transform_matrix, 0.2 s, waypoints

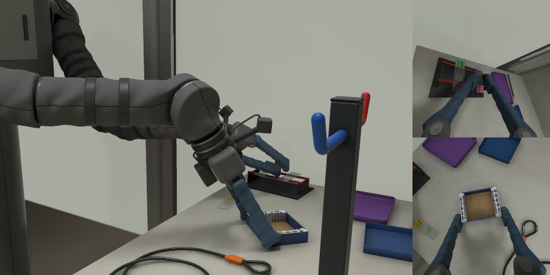R 765 -105 22, 41 28 -87, 57 -83 0, 97. L 755 144 59, 69 55 -47, 71 -39 59, 14. Camera 917 -757 317, -35 91 -21, 93 36 1
right matrix: 0.714 0.565 0.413 0.765 0.490 -0.825 0.281 -0.105 0.499 0.001 -0.866 0.022; gripper: 0.097
left matrix: -0.139 0.707 0.693 0.755 0.739 -0.392 0.548 0.144 0.659 0.589 -0.468 0.059; gripper: 0.014

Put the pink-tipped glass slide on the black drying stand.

right gripper: 0.092
left matrix: -0.139 0.707 0.694 0.751 0.739 -0.392 0.548 0.147 0.659 0.588 -0.468 0.060
